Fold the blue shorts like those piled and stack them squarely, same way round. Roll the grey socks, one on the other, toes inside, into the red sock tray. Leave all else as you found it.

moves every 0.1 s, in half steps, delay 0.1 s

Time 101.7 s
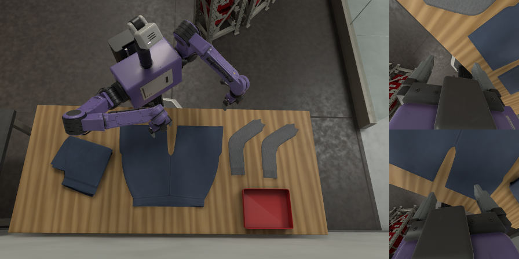C571 R467819358500600500420500440094e386749341 L562819398500600500420500440094e498730440

R517500457495504497497 L496512493500506500496e514498503
R527502434491506496500 L493520488500510500500e521498505
R534506420489506493500 L494526482500512500497e523498506
R539508411487508493500 L493528480500514500500
R542510405485508492495 L491530479500516500497
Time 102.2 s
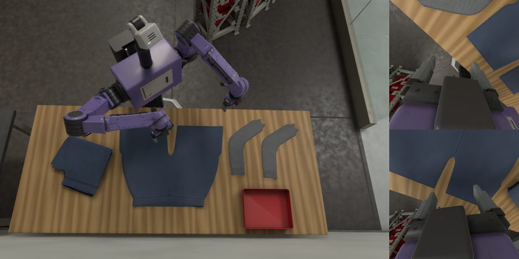C571 R471819347503600495418499443091e388750339 L561823396500600500417500445087e502730440

R546512400484510492500e529512483 L489532479500518500500
R550516397482510491500e534516480 L489534477500518500496
R553522394482512489500e538518479 L490536475500520500500
R558526393482512489495e542518480 L490538473500520500497
R560530391480512489500e548520481 L488540474500520500500
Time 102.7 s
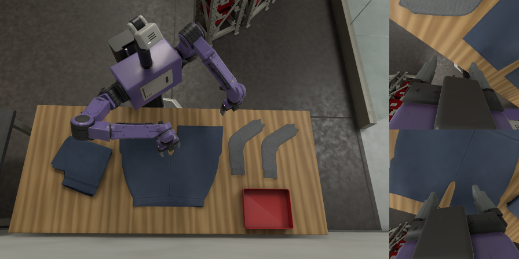C571 R481822327507598484414498449081e396753335 L559829391500600500410501456077e505731437

R562532392480512489497e552522482 L488540474500520500496
R563536394480512489500e556524483 L488540472498522500500
R565538397480512489497e560528484 L488540472498522500497
R566540401478510488500e562530484 L488540472498522500500
R565542405478510488500e563532487 L488542472500522500496
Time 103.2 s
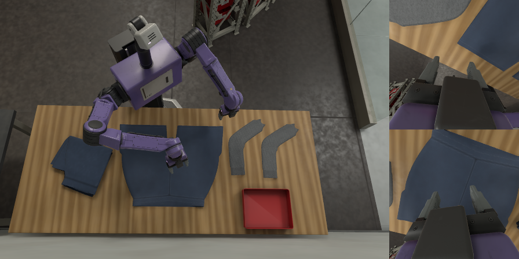C571 R493829305512595471410498457075e408758332 L557838385501600500405501470070e508734432

R564542409478510488500e565534489 L488540472500522500500
R565544413480512489495e566538492 L488540472500520500497
R563544419481512487500 L488538474500520502500
R562544425482510489494 L490538475500518500497
R558544432484510490500 L489536477500518500500
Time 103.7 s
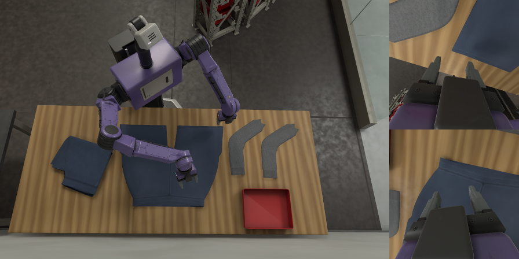C571 R506838287515589457407499464064e422766330 L555846380500600500401500484060e512737427

R556546440485508492496 L491534477500518500500
R552550447485508494500 L491530479500516500500
R549552452487506495496e559560504 L492528482500516500496
R545550460489504495500 L492524484498514500500
R539546468491504496500 L493522486498512500500
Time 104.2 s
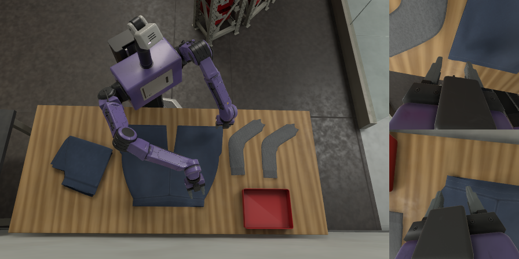C571 R517848275516584448405499470056e435777331 L553853375500600501400500496056e514741423

R528532480
hold
R507504498
hold
hold
